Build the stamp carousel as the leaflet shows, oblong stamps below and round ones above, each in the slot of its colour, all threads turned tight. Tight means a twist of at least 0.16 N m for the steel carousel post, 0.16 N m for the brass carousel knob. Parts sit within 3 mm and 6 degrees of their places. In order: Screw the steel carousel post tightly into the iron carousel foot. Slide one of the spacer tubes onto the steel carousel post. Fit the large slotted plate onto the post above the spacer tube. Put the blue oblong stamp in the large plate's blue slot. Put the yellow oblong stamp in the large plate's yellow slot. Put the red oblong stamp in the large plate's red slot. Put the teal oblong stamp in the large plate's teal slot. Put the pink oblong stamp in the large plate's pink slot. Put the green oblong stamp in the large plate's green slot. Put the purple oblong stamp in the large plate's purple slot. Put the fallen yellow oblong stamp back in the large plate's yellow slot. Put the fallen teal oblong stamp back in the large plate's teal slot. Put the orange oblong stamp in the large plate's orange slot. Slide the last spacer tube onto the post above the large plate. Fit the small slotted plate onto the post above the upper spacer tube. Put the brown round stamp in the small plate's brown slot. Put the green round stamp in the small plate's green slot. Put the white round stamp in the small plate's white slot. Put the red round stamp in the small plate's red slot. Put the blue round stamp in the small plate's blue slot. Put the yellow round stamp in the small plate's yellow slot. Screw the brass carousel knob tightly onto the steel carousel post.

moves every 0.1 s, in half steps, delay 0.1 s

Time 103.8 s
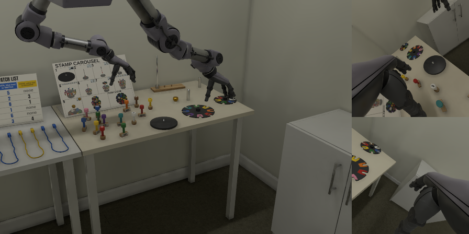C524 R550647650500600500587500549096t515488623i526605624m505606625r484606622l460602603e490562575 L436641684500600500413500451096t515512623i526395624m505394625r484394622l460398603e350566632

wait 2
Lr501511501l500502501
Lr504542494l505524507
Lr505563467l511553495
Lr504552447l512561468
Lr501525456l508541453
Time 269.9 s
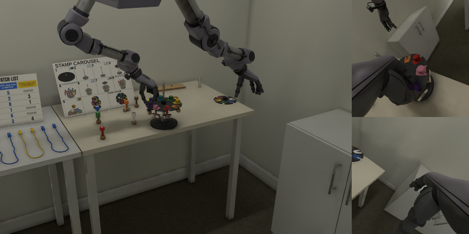C524 R588650672500600500587500549096t515488623i526605624m505606625r484606622l460602603e528566596 L470664677500600502400500500018t515471625i522439625m505437626r488458558l472461552e391571638

L501508502t500499500m500501500l500500501
Lt500501500i500499500m500499500l500500499
Ll500500499
Li500498500m500499500
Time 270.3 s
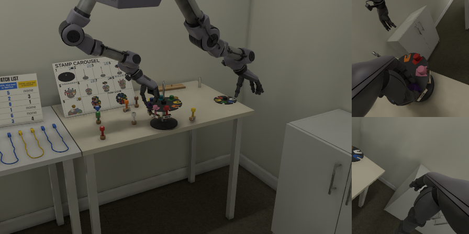C524 R588650672500600500587500549096t515488623i526605624m505606625r484606622l460602603e528566596 L470665678500600502400500500020t515473625i522439625m505437626r488458558l472461553e393572638

Lt500501500i500498500m500498500
Lt500503500i500497500m500497500
Lt500506500i501492500m500493500r500501502l500501502
Li501492500r500501505l500501504
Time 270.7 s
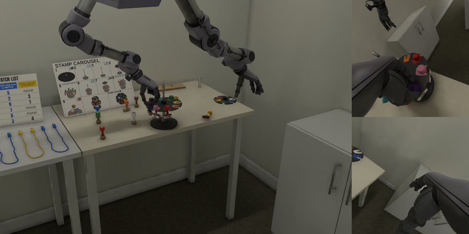C524 R588650672500600500587500549096t515488623i526605624m505606625r484606622l460602603e528566596 L470665678500600502400500500024t515474625i522436625m505434626r488458558l472461552e393572638

Lr500501505l500501505
Lt500500499r500501505l500501505
hold
hold
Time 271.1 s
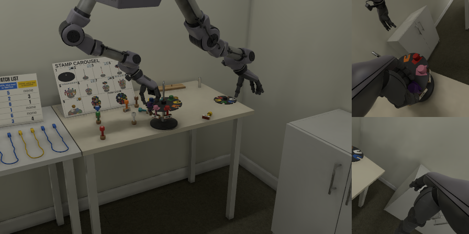C524 R588650672500600500587500549096t515488623i526605624m505606625r484606622l460602603e528566596 L470665678500600502400500500034t515478624i523429625m505429626r489460564l473462558e393572638

Lr500500501l500500501
hold
hold
L500480500
L497460499
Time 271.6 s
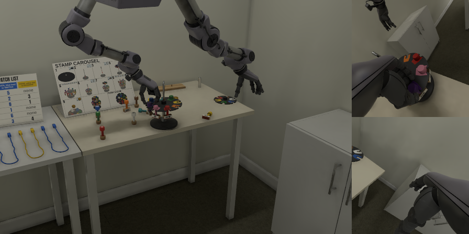C524 R588650672500600500587500549096t515488623i526605624m505606625r484606622l460602603e528566596 L470665678500600502400500500033t515477624i523429625m505429626r489460566l473462559e393572638

L482456495
L465462489
L455478486
L458492486
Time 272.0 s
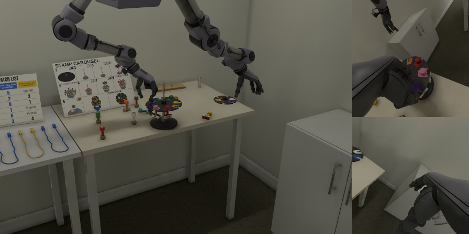C524 R588650672500600500587500549096t515488623i526605624m505606625r484606622l460602603e528566596 L465656676500600502400500500033t515477624i523429625m505429626r489460566l473462559e386567637

L474500493
L492500498
L500500500
hold
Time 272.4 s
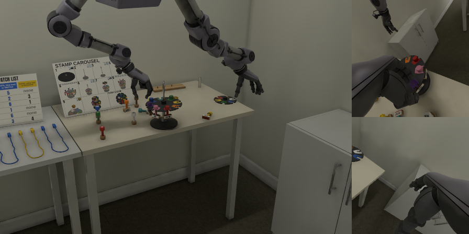C524 R588650672500600500587500549096t515488623i526605624m505606625r484606622l460602603e528566596 L460656675500600502400500500033t515477624i523429625m505429626r489460566l473462559e381563638

hold
Lt500504501i500495501m500504497
Lt500514502i502484502m500517486
Lt500526501i502477501m500524470
Lt501529499i503472499m500522456
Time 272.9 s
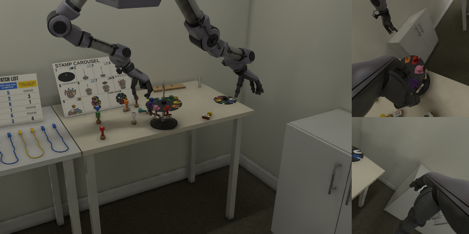C524 R588650672500600500587500549096t515488623i526605624m505606625r484606622l460602603e528566596 L460656675500600502400500500041t515485625i524419627m505440617r489460566l473462559e381563638

Lt500522497m500512467
Lt500512497i501489498m500504482
Lm500501494
Lm500499495
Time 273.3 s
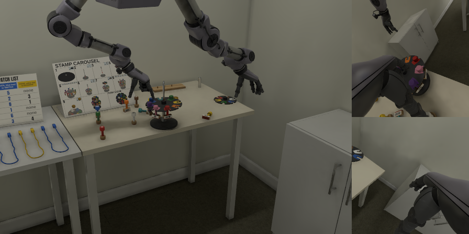C524 R588650672500600500587500549096t515488623i526605624m505606625r484606622l460602603e528566596 L460656675500600502400500500070t515511623i526395624m505457578r489460566l473462559e381563638

hold
L500496500t500493502i500502501
L504476500496502500500t500490501i499505501
L507452500491506501500t500487501i499508501
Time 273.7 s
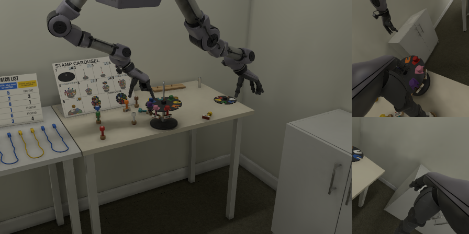C524 R588650672500600500587500549096t515488623i526605624m505606625r484606622l460602603e528566596 L461655675500600501400500500068t515509624i526396625m505456574r489460566l473462559e381563638

L510426501488508500500t500488500i499510500
L513410499487510501500t500489500i499510500
L514406500484510501500t500489500i499510500
L514406500484510501500t500488500i499510500
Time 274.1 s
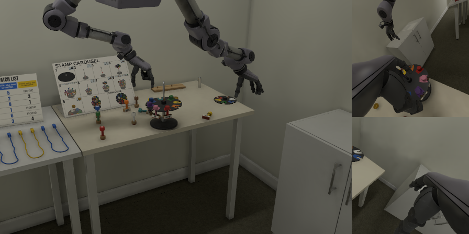C524 R588650672500600500587500549096t515488623i526605624m505606625r484606622l460602603e528566596 L463638674499600493400500506047t515494624i525408626m505456574r489460566l473462559e375557646

L512422500487510501500t500488500i499511500
L511444498490506499500t500489500i499511500
L506470498494504499500t500491500i499511500
Lt500498500
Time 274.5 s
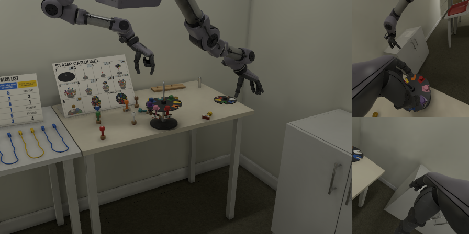C524 R588650672500600500587500549096t515488623i526605624m505606625r484606622l460602603e528566596 L465623674498599484401500512027t515481624i523422626m505456574r489460566l473462559e369547666

Lt500500499m500501499r500500499l500500499
Lt500503500m500501500r500500501l500500501
Lt500498500i500503500l500500501
Lt501498500i500504499r500500501l500500501
Lt500495500i499506499m500500497r500500497l500500497
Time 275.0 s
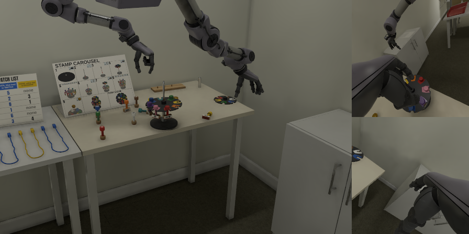C524 R588650672500600500587500549096t515488623i526605624m505606625r484606622l460602603e528566596 L465623674498599484401500512021t515479624i523429626m505457574r489460566l473462560e369546668

Lt500499500i500501500m500499500r500500499l500500499
Lt500498500i500501500 B502500500
Lt500496499i500504499m500500499r500500499l500500499 B509500500
Lt500501500i500499500m500500501r500500501l500500501 B519500500
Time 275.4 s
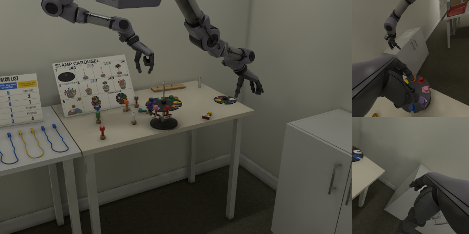C524 R588651672500600500587500549096t515488623i526605624m505606625r484606622l460602603e528566596 L466623674498599484401500512017t515476624i522432625m505456574r489460565l473462559e369546668

B530500500
Lt500502501 B540500500
B548500500
B556500500
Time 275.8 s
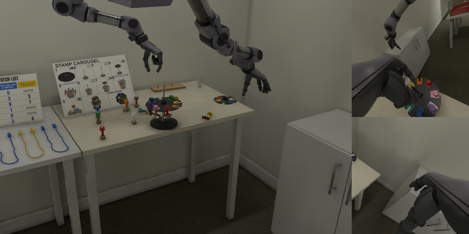C524 R600651679500600500587500549096t515488623i526605624m505606625r484606622l460602603e538566602 L477623680498599484401500512018t515477624i522431625m505456574r489460566l473462559e379546673

B560500499
B566500499
B569500500
B568500500
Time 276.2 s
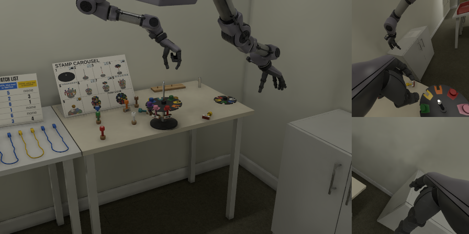C524 R624650692500600500587500549096t515488623i526605624m505606625r484606622l460602603e561566615 L502623694499599484401501513018t515476625i522431625m505456574r489460566l473462559e402546686

B569500500
B566500500
B563500500
B557500500
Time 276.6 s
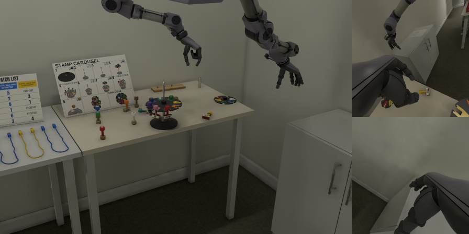C524 R649650706500600500587500549096t515488623i526605624m505606625r484606622l460602603e586566629 L527623708499599484401501513018t515476625i522431625m505456574r489460566l473462559e428546701

B551500500
B543500500
B533500499
B524500500
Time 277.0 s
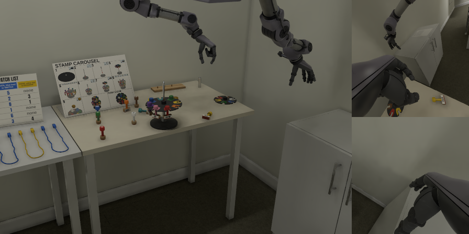C524 R667650716500600500587500549096t515488623i526605624m505606625r484606622l460602603e606566640 L545623718498599484401500513018t515476625i522431625m505456574r489460566l473462559e447546712

B514500500
hold
hold
hold
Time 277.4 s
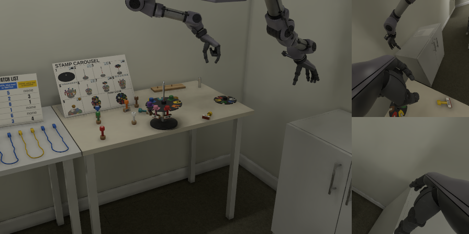C524 R672650719500600500587500549096t515488623i526605624m505606625r484606622l460602603e612566643 L549623721498599484401500513018t515476625i522431625m505456574r489460566l473462559e453546715

hold
hold
hold
L503526501496504500500
L506554501490506504500
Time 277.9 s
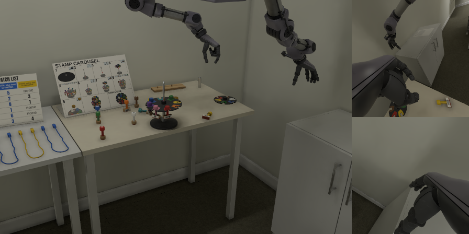C524 R672650719500600500587500549096t515488623i526605624m505606625r484606622l460602603e611566643 L549623721498599484401500513018t515476625i522431625m505456574r489460566l473462559e453546715

L508578502486510504500
L508592502483512504500
L511598502482512505500
L512600500482514505500
